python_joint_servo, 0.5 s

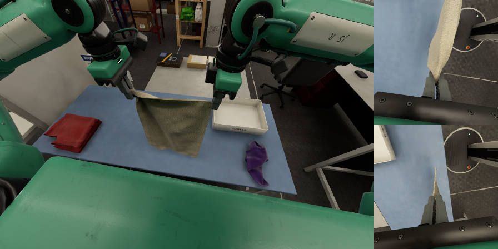R joints 105 25 -78 120 -69 95 7, 396 -23 543, -1 7 -100, -100 -2 1, 3. L joints 100 61 -71 131 114 -103 -14, 394 243 542, 1 -8 -100, -100 -2 0, 4. Torso joints 831. Base. Head 10 55. Camera 126 14 811, 56 10 -82, 17 -98 0
right.servo_j([1.824, 0.441, -1.354, 2.100, -1.205, 1.653, 0.125])
right.gripper.move(0.003)
left.servo_j([1.751, 1.066, -1.240, 2.288, 1.984, -1.796, -0.250])
left.gripper.move(0.004)
torso.move(0.831)
base.move(0.000, 0.000, 0.000)
head.move(0.176, 0.959)

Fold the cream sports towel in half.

right.servo_j([1.767, 0.448, -1.397, 2.157, -1.278, 1.609, 0.154])
right.gripper.move(0.000)
left.servo_j([1.676, 1.099, -1.269, 2.347, 1.904, -1.739, -0.252])
left.gripper.move(0.000)
